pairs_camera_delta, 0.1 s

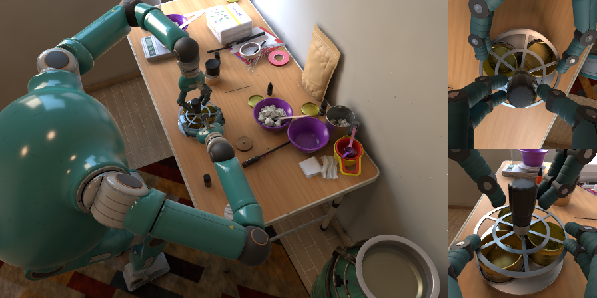R -79 -104 1228, -32 -51 80, 91 -40 10, 104, tips 0 -61 146, 12 60 147, -12 60 147. L -97 -155 1210, 4 55 84, -82 49 -28, 36, tips 0 27 146, 12 -26 147, -12 -26 147. Base. Camera 1030, -5 -55 -84

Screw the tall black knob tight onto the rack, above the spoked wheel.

R: position x=+1 y=+4 z=+3 rotation rx=-0.4 ry=+0.3 rz=-0.2 thumb thumb_x=+0 thumb_y=-1 thumb_z=+0 index index_x=+0 index_y=+0 index_z=+0 middle middle_x=+0 middle_y=+0 middle_z=+0 | L: position x=+1 y=+0 z=+0 rotation rx=-0.9 ry=-15.0 rz=-23.4 grip=-1 thumb thumb_x=+0 thumb_y=+0 thumb_z=+0 index index_x=+0 index_y=-1 index_z=+0 middle middle_x=+0 middle_y=+1 middle_z=+0 | base forward=+0 left=+0 turn_left=+0.0
